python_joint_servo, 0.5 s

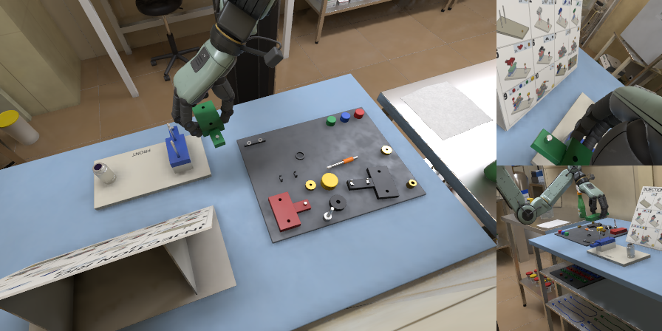R joints -20 16 111 -38 -111 56, 583 69 172, 0 1 -100, 58 -82 -1, 44, tips 20 24 148, 31 87 150, 8 87 150, -14 51 68. Torso joints 751. Base. Camera 936 246 600, -51 -14 -85, -20 98 -4
arm.servo_j([-0.357, 0.284, 1.938, -0.665, -1.945, 0.976])
arm.gripper.move(0.044)
arm.move_thumb(0.020, 0.024, 0.148)
arm.move_index(0.031, 0.087, 0.150)
arm.move_middle(0.008, 0.087, 0.150)
arm.move_ring(-0.014, 0.051, 0.068)
torso.move(0.751)
base.move(0.000, 0.000, 0.000)

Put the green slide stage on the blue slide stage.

arm.servo_j([-0.171, 0.312, 1.880, -0.624, -1.866, 0.926])
arm.gripper.move(0.030)
arm.move_thumb(0.021, 0.047, 0.143)
arm.move_index(0.030, 0.076, 0.148)
arm.move_middle(0.008, 0.076, 0.147)
